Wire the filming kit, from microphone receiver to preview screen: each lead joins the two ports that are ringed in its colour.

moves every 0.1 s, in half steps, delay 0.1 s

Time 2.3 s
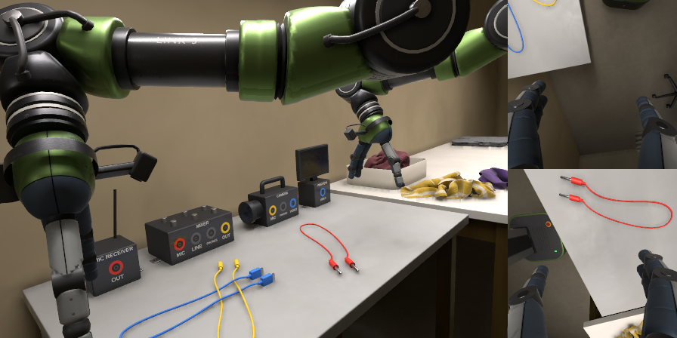C510 R570546466500600500454500589126t500425646i512574647m488574647e631466434 L456537323500600500546500411126t500575645i512426647m488426647e534479341

R504498498 L504498498
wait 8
Rt500501500i500499500m500499500 L503498501t500499500i500501500m500501500
Rt500509500i500491500m500491500 L503504505503494505500t500491500i500509500m500509500
Rt500512500i500488500m500488500 L503512514506488511500t500488500i500512500m500512500
Rt500511499i500489499m500489499 L506528531510474522500t500489500i500511500m500511500
Rt500510499i500490499m500490499 L511544549515462531500t500489500i500511500m500511500
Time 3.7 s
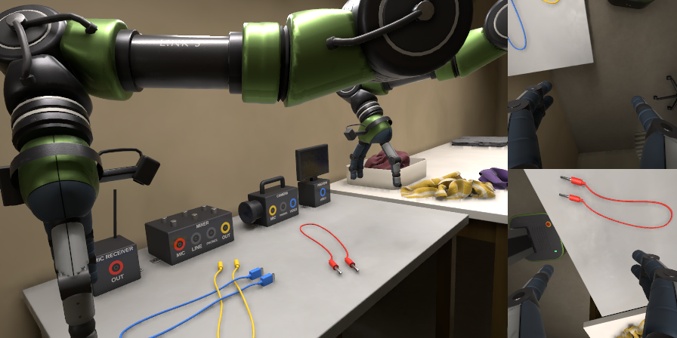C510 R570546466500600500454500589108t500437646i512562647m488562647e631466434 L455539326495600502551505414109t500564646i512438647m488438647e536481342

Rt500511500i500489500m500489500 L522560570520450537500t500489500i500511500m500511500
Rt500512500i500488500m500488500 L535568588525442537500t500489500i500511500m500511500
Rt500512500i500488500m500488500 L551572605527440533500t500489500i500511500m500511500
Rt500512500i500488500m500488500 L564570613529440528500t500489497i500511496m500511496
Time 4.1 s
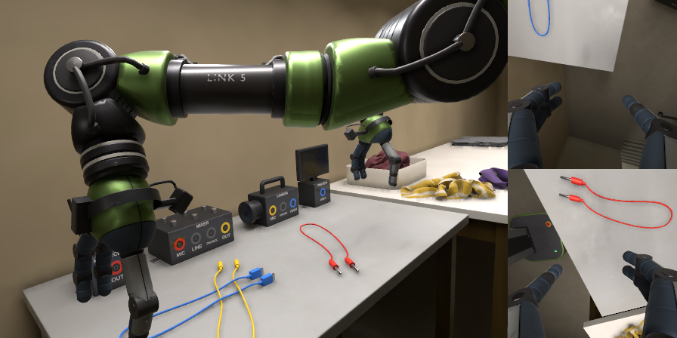C510 R571546466500600500454500589080t500450645i512548647m488548647e631466434 L459551340472596509572527436082t500550646i512451647m488451647e549489344

Rt500512500i500488500m500488500 L581564618527446520500t500489492i500511491m500511491
Rt500512500i500488500m500488500 L591558616525452512500t500488486i500513485m500513485
Rt500512500i500488500m500488500 L599552614521460505500t500488487i500512488m500512488
Rt500512500i500488500m500488500 L605546611521468500500t500489491i500511492m500511492
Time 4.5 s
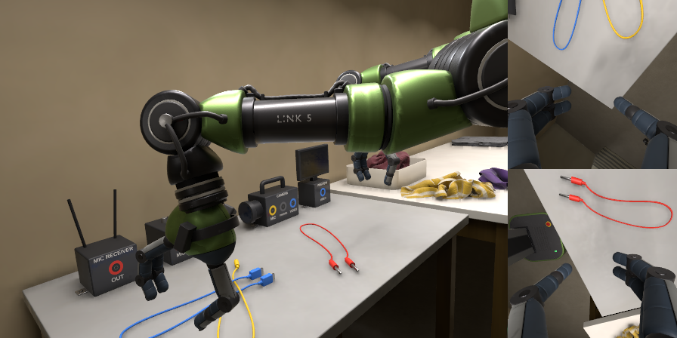C510 R571546466500600500454500589052t500465646i512534647m488534647e631466434 L472561361460591511584541464050t500535633i512468633m488468633e566495347

Rt500512500i500488500m500488500 L612542608519474497500t500489496i500510497m500510497
Rt500505499i500496499m500496499 L618538602517478493500t500491499i500506499m500506499
Rt500519494i500485496m500485496 L624534596513484491500t500495500i500505500m500505500
Rt500504499i500497499m500497499 L628530592509488488500i500502500m500502500
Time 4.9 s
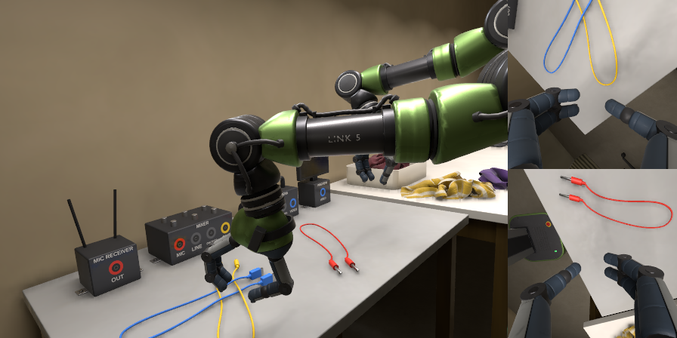C510 R571546466500600500454500589027t500478644i512522645m488522645e631466434 L491568379461591514589542481030t500524630i512477630m488477630e579498347

Rt500515495i500488497m500488497 L634528586508492486500t500494497i500505499m500505499
Rt500494503i500503502m500503502 L637524580507494487500t500497500i500503500m500503500
Rt500493503i500504502m500504502 L643524570506498485500t500494498i500504499m500504499
L646520562503500485500t500501501i500500501m500500501
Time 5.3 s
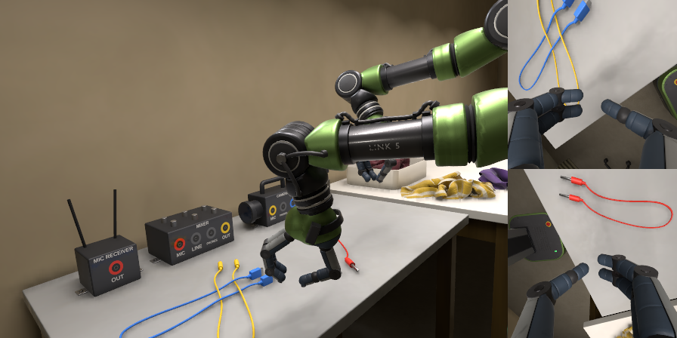C510 R571546466500600500454500589021t500481644i512519646m488519646e631466434 L514573394467593516593535487021t500519629i512481630m488481630e590499344

L650518550502502483500
L653516542499504482500
L657516528498506483500
L657514516495508482500
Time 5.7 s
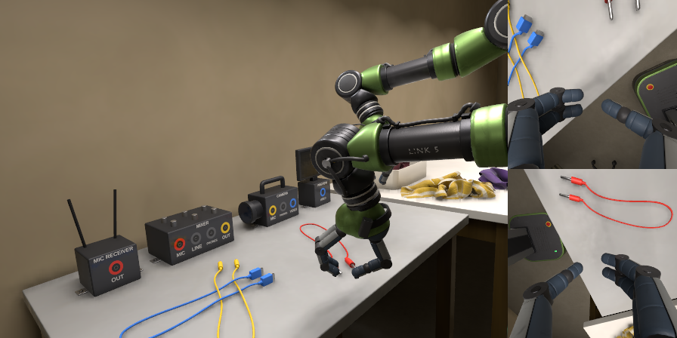C510 R571546466500600500454500589027t500477646i512521646m488521646e631466434 L540577402476596516595526485023t500521629i512480631m488480631e597498337

L659510502494508481500
L657506491491506480500
L655502474488504479500
L651500463487500480500
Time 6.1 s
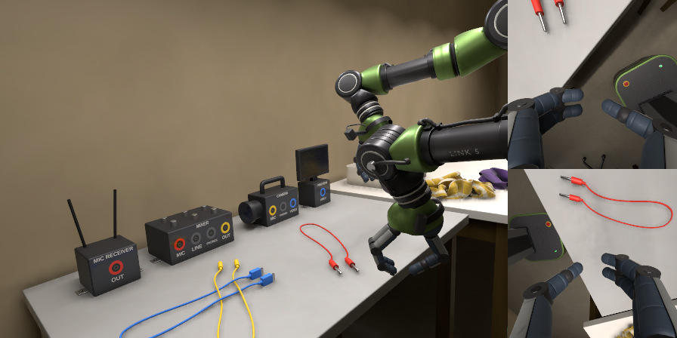C510 R571546466500600500454500589027t500477646i512521646m488521646e631466434 L567578402487599511597515482023t500521629i512480631m488480631e601497328

L636496453485498481500
L616494450486496483500
L586494457488494486500
L558494468492494489500
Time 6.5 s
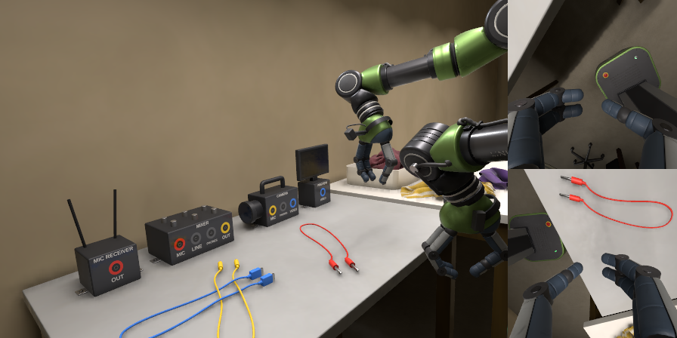C510 R571546466500600500454500589027t500477646i512521646m488521646e631466434 L588577394497600502598503483023t500521629i512480631m488480631e600495318

L532496483494496494500
hold
hold
hold
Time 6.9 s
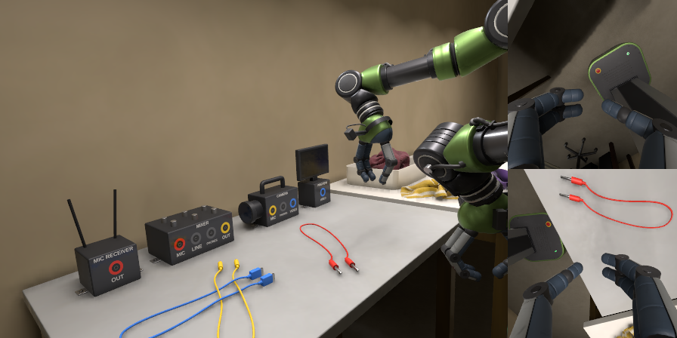C510 R571546466500600500454500589027t500477646i512521646m488521646e631466435 L592577392500600500599500485023t500521629i512480631m488480631e600494316

hold
hold
hold
L504498498
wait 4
B504500502
B511500505
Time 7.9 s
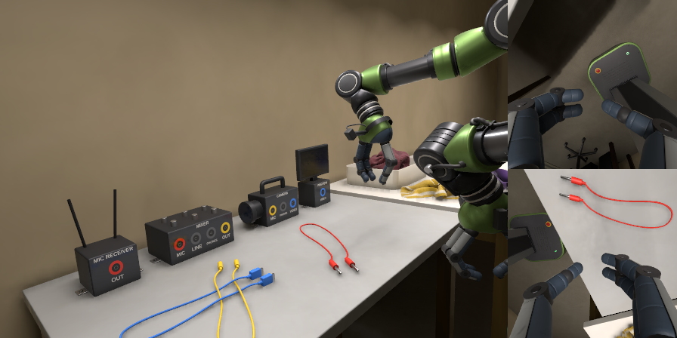C510 R570546466500600500454500589027t500477646i512521646m488521646e630466435 L592577392500600500599500485023t500521629i512480631m488480631e599494316

B520499509
B529499513
B537499517
B543500520
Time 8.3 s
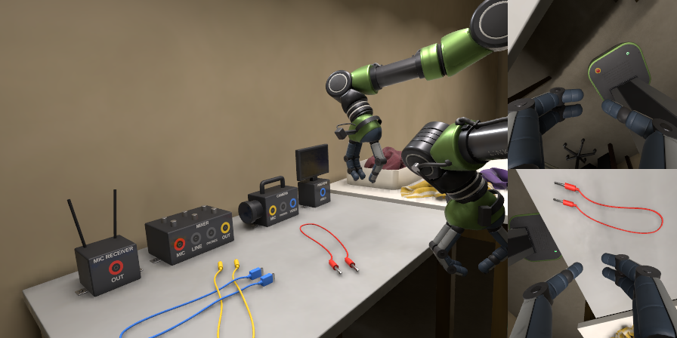C510 R562545473500600500451500587027t500477646i512521646m488521646e622465444 L586577399499600500599501488023t500521629i512480631m488480631e596494324

B548500523
B553500525
B557499526
B559499527
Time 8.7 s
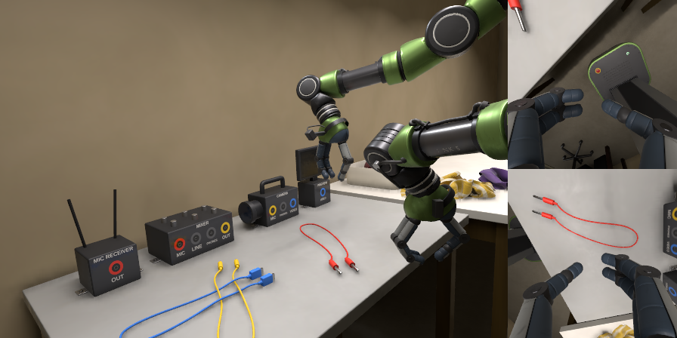C510 R543546486500600500445500584027t500477646i512521646m488521646e606465461 L573577414500600500600500495023t500521629i512480631m488480631e588494340

B560500528
B559500528
B558500527
B555499526
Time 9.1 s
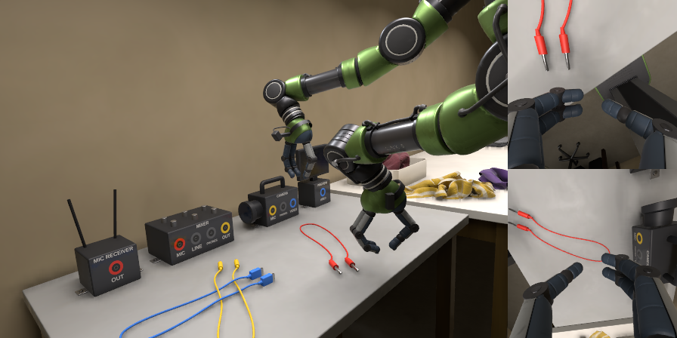C510 R522546499500600500439500579027t500477646i512521646m488521646e586466478 L557577430500600500600500503023t500521629i512480631m488480631e578494356

B551499524
B546499522
B540500519
B533500515
